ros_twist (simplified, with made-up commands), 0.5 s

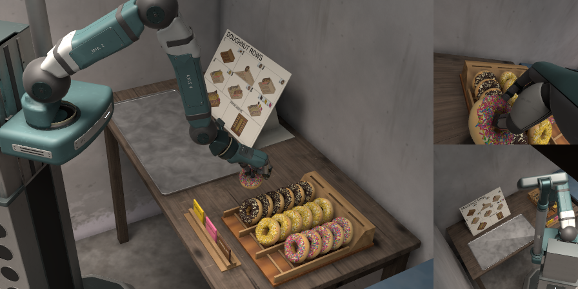R 572 200 913, 16 31 -94, 99 -1 16, 14, tips 15 26 124, 15 65 125, 7 44 65. Base. Camera 836 -1046 1903, -25 78 -57, 95 31 1

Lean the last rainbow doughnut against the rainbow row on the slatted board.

twist: {linear: {x: 0.100, y: -0.145, z: 0.033}, angular: {x: 0.36, y: -0.03, z: -0.58}}
gripper: {position: 0.000}
thumb: {thumb_x: 0.000, thumb_y: 0.000, thumb_z: 0.000}
index: {index_x: 0.000, index_y: -0.002, index_z: 0.000}
middle: {middle_x: 0.000, middle_y: 0.000, middle_z: 0.000}
cmd_vel: {linear: {x: 0.000, y: 0.000}, angular: {z: 0.000}}
